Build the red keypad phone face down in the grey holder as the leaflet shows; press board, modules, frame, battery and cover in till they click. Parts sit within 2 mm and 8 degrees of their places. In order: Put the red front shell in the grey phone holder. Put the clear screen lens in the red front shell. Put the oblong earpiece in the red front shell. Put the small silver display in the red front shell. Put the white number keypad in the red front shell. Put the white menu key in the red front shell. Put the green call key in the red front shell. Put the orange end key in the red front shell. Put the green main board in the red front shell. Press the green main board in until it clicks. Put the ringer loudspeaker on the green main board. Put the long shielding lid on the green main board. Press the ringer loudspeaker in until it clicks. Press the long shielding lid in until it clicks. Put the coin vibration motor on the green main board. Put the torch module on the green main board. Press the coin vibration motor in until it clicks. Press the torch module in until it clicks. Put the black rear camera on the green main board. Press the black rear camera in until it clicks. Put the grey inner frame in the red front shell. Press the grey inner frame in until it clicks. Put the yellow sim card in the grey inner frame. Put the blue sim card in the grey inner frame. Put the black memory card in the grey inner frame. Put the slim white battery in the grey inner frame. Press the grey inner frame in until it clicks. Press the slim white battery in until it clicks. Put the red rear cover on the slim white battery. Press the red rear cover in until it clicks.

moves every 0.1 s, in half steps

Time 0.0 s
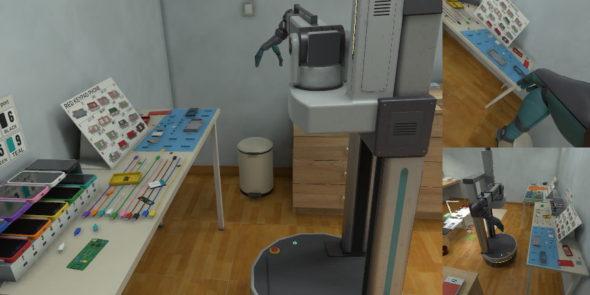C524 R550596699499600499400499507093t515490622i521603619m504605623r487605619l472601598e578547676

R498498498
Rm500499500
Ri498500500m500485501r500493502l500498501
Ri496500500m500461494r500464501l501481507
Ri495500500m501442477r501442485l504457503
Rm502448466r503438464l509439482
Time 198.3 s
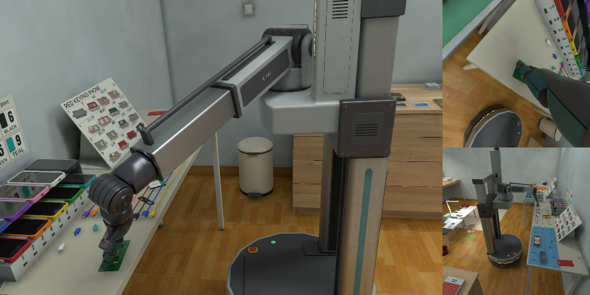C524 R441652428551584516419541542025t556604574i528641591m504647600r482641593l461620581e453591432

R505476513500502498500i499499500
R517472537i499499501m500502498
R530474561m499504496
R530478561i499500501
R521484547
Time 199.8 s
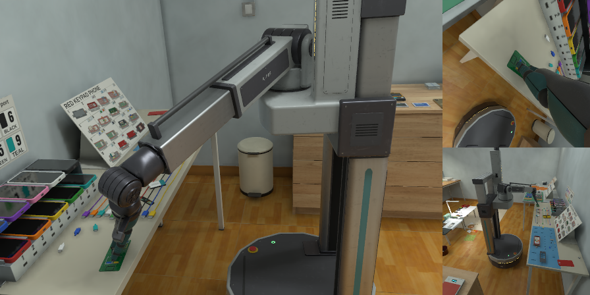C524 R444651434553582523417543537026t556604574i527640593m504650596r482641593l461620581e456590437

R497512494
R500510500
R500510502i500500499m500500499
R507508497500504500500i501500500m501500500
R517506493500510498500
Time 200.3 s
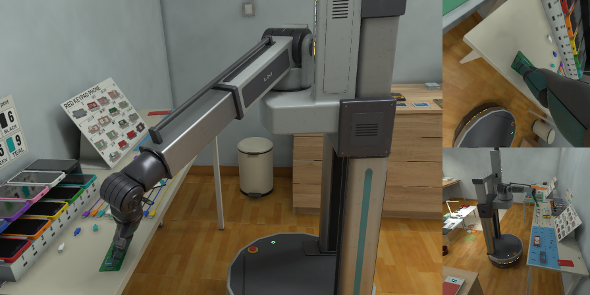C524 R446653433552583523417541538028t556604574i525642589m503652595r482641593l461620581e457592435

R520504490499512496500i502499500m502500500
R522502490499512496500i502499501m502499501
R524502489497512496500
R522502490497512496500i502498502
R520502488499512496500i502496504m502496505
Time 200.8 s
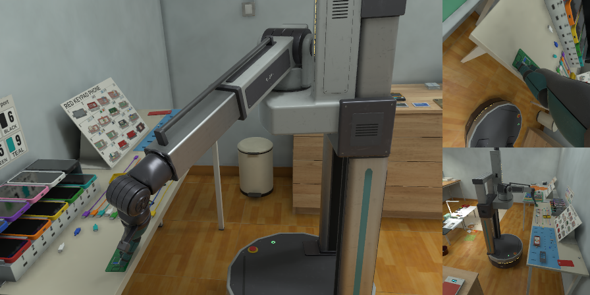C524 R452653430554583517422541547029t555604574i527643589m504653593r482641593l461620581e461592432

R519502490499512496500i501496505m501495505
R511502496i501497504m501495506
hold
Ri501496504m501496505
R500502502i501496505m502497504
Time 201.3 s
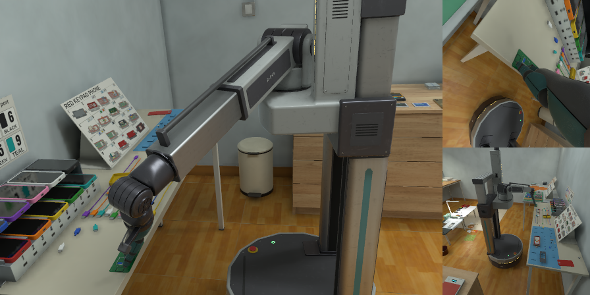C524 R453653428554583515424541550027t556604574i527641590m504650596r482641593l461620581e462592430

Ri501496505m502495505
R500502502i501497503m502495505
R500502502i501496505
Ri501496505m502495505
R502500502i501495505m502496504
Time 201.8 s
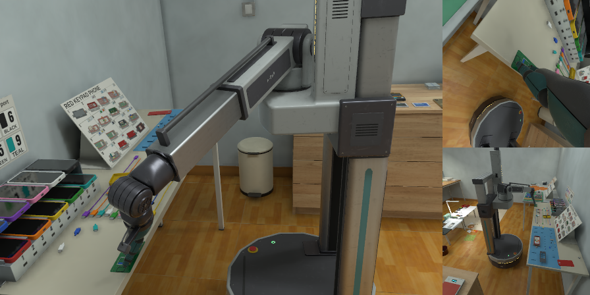C524 R453652428554583515424541550024t556604574i527640593m504647599r482641593l461620581e462592430

R502498502i501496504m502497504
R503490506i501497503
R507478513i500497504
R521472537i499501499m500502498
R536474558i499504496m499504495
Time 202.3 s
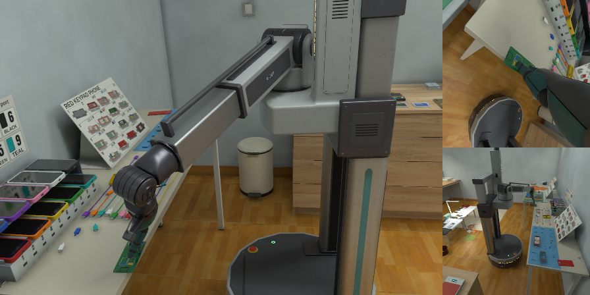C524 R457648433555582514424542550022t556604574i527637596m506646601r482641593l461620581e464588434

R536478558m498505495
R527484546m499503497
R513492524
hold
hold
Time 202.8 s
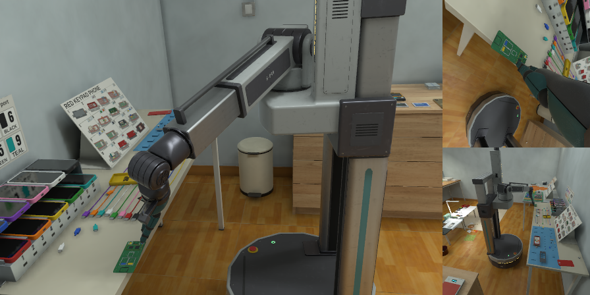C524 R462645441556582514425543550026t556604574i527640592m504650597r482641593l461620581e470585444

hold
Rt510492504i500496505m500498502r500499501
Rt522468520i499485515m501488511r501483515l500494506
Rt514439537i498476520m501472520r504434524l504467520
Rt482416545i497470521m502466521r507406503l514431512
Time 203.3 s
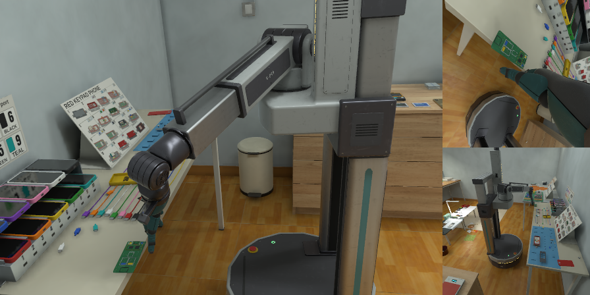C524 R462645441556582514425543550048t575564601i525622609m505632612r484603616l463602596e470585444

Rt442415531m501468515r508413475l519423488
Rt449443514i499486507m501480507l514444472
Rt463470499r505483477l508476476
Rt487487497r500495492l507495488
R498494502t493496497i500498501m500497500r500497492l503499495
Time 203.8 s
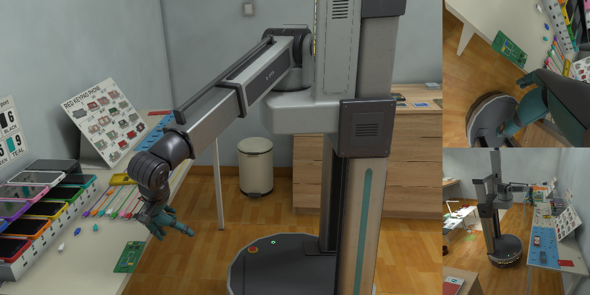C524 R462645441556582514425543550093t517492623i524604619m507606623r491533583l480532573e470585444

R498468502t497502498i500495502m500494500
R498438502t499507499i500493502m500491500r500499496
R498416502t500510500i500491503m500490500
R498402502t500511500i500490502m500489500
R498396502t500511500i500491502m500489500
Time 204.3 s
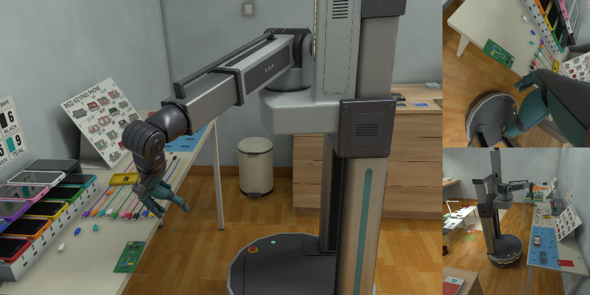C524 R462625441555582514425542550074t515503622i524592622m506592623r491532579l482532570e470570444

R498396502t500511500i500491501m500489500
R498400500t500509500i500491501m500489500
R498404500t500507500i500489500m500489500
R498424502t500505500i500490500m500488500
R498448502t500505500i500492500m500488500
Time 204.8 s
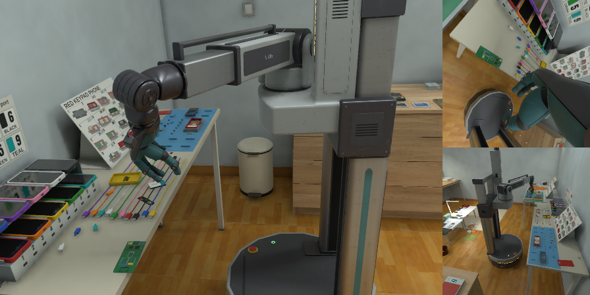C524 R462601441555582514424542550046t515515622i524577623m506574623r491532579l482532570e471548445

R496474503t500506500i500495500m500495500
R496492503t500507500i500494500m500496500
Rt500507500i500494500m500498500
Rt500504500i500497500m500499500
Rt500503499i500495499m500496499r500499498l501500499
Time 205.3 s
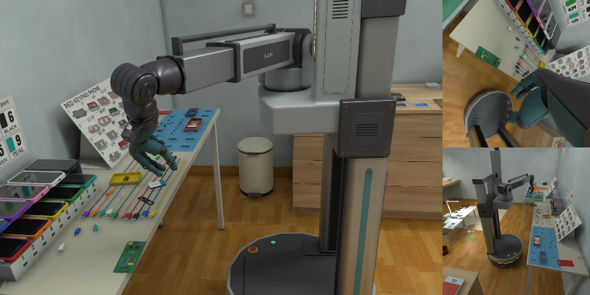C524 R462599441556582514425543550031t516523622i524569623m506569623r491532579l482532570e470545444

R498502502i500499500m500499500r500500499l500501500
R498510502t500502500i500498500e500512498
R498520502t500506499i500497500m500498500r500500498l500500499e502522498
R498530502t499502500i500501500m500501500r500499500l500500501e502532498
R498540500i500501500r500499500e502540498
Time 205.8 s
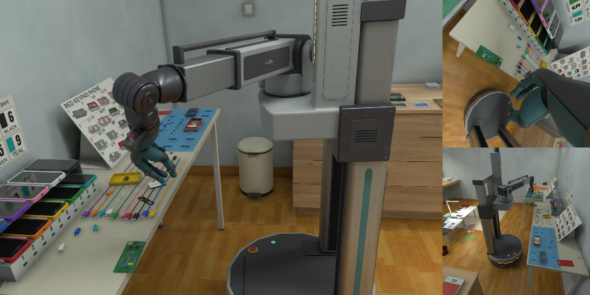C524 R462604441556582514425543550024t515528621i524567623m506567623r491531578l482532570e470550444

R498550500r500500501e499550496
R498552502e500552498
R498544502e500544500
R498532502e500534500
R498536502e500538500
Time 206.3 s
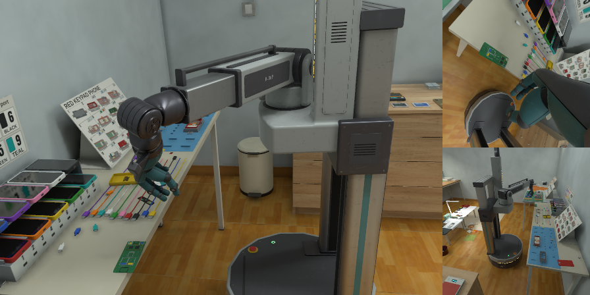C524 R462617441556582514425543550026t515527622i524568623m506568623r491531579l481532571e470562444

R498542502e500544500
R498542502e500544498
R498544502e500546498
R498544502e500546498
R498544502e500546498
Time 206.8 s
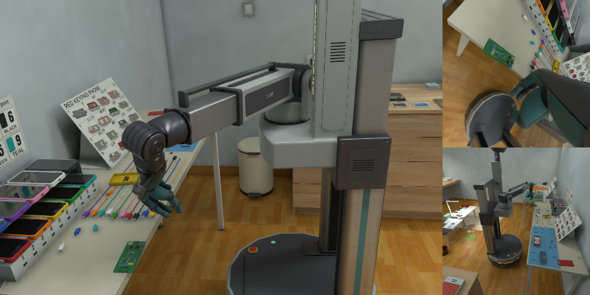C524 R462629441556582514425543550026t515527622i524568623m506568623r491531579l481532571e470575444

R498544502e500546498
R498542502e500544498
R498542500e500544498
R498544500e500546498
R498542502e500544498
